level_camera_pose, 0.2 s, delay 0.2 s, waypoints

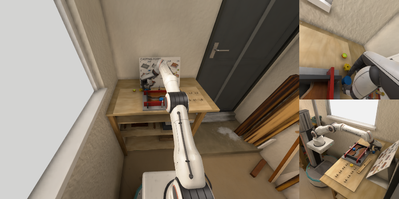R -30 565 808, 0 100 0, -89 0 46, 14, tips 21 41 177, 22 90 178, 9 62 96, -14 58 85, -30 57 77. Camera 601, 0 65 76, 100 0 0
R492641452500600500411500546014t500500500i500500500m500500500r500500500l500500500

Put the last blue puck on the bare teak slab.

R493636452500600500411500546000t501516496i502485496m500500495r499501495l500501496
